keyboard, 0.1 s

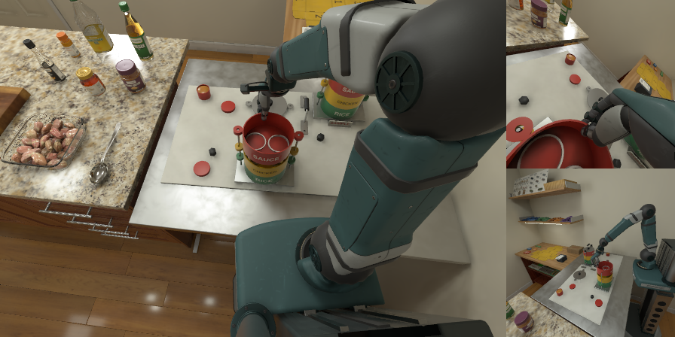R 32 555 475, -6 97 -25, -9 25 97, 0, tips 15 41 123, 24 51 124, 5 53 124. Base. Head -4 62. Camera 764, 0 88 47, 100 0 0

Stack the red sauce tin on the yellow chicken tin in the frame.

> f5
